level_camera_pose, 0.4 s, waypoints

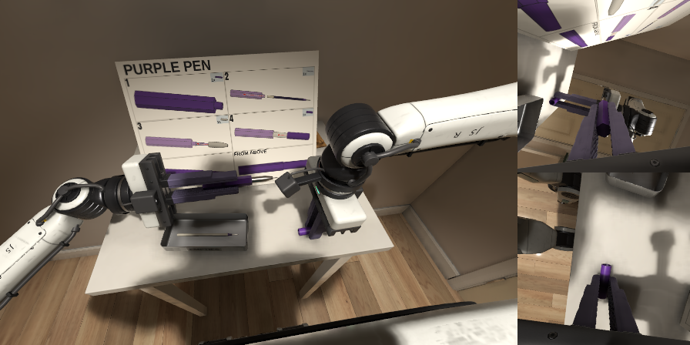R 119 419 190, 0 100 -1, -16 1 99, 14. L -51 302 228, 99 0 14, -6 -91 41, 15. Base. Head -8 50. Camera 433, 0 77 64, 100 0 0
R530605298500600499484501599014 L487576307599500514494409541015 B500500500 E500500

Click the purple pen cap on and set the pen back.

R527592300500600500484500599009 L487575307599500514495409541009 B499500500
